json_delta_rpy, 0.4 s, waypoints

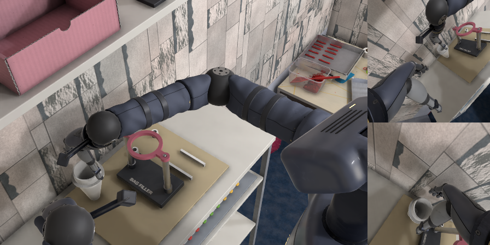R 653 -118 156, 0 0 -100, 94 -33 0, 96, tips 15 -10 124, 21 104 125, 4 104 126, -12 104 122, -28 102 103. L 507 111 271, 0 0 -100, -82 58 0, 96, tips 15 12 123, 21 -106 124, 4 -106 125, -13 -107 122, -28 -104 102. Camera 139 416 1032, 27 -63 -73, -93 -37 -3

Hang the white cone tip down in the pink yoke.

{"right": {"position": {"x": 0.0, "y": 0.4, "z": -23.0}, "rotation": {"roll": 0.0, "pitch": 0.0, "yaw": 0.2}, "grip": 0.86, "thumb": {"thumb_x": 0.2, "thumb_y": 10.0, "thumb_z": 1.0}, "index": {"index_x": -0.1, "index_y": -9.9, "index_z": 1.0}, "middle": {"middle_x": 0.0, "middle_y": -7.3, "middle_z": 0.0}, "ring": {"ring_x": 0.1, "ring_y": -8.9, "ring_z": 0.0}, "little": {"little_x": 0.8, "little_y": -23.8, "little_z": 6.2}}}
